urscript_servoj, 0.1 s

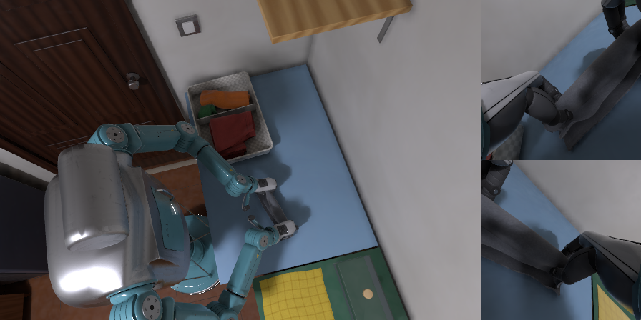R joints 30 23 -54 91 -2 -62 59, 514 -123 829, 14 1 -99, 99 0 14, 10, tips 17 34 123, 20 59 126, 4 59 126. L joints 44 18 -75 86 0 -68 76, 506 54 829, 13 0 -99, -99 0 -13, 10, tips 16 -27 125, 21 -52 126, 1 -51 127. Torso joints 382. Base. Camera 363 -256 2044, 5 37 -93, 95 -32 -7
servoj([0.5302, 0.4045, -0.9384, 1.5960, -0.0431, -1.0786, 1.0212]) # right
rq_move(229) # right
set_thumb([0.017, 0.034, 0.123]) # right
set_index([0.020, 0.059, 0.126]) # right
set_middle([0.004, 0.059, 0.126]) # right
servoj([0.7665, 0.3161, -1.3035, 1.5089, 0.0038, -1.1814, 1.3180]) # left
rq_move(230) # left
set_thumb([0.016, -0.027, 0.125]) # left
set_index([0.021, -0.052, 0.126]) # left
set_middle([0.001, -0.051, 0.127]) # left
set_torso([0.382])
set_base([0.000, 0.000, 0.0000])

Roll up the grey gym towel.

servoj([0.5039, 0.4116, -0.9391, 1.6099, -0.1054, -1.0527, 1.0535]) # right
rq_move(255) # right
set_thumb([0.018, 0.058, 0.114]) # right
set_index([0.020, 0.040, 0.118]) # right
set_middle([0.005, 0.049, 0.121]) # right
servoj([0.7429, 0.3224, -1.3175, 1.5265, -0.0745, -1.1839, 1.3555]) # left
rq_move(255) # left
set_thumb([0.018, -0.060, 0.113]) # left
set_index([0.019, -0.030, 0.116]) # left
set_middle([0.005, -0.038, 0.120]) # left
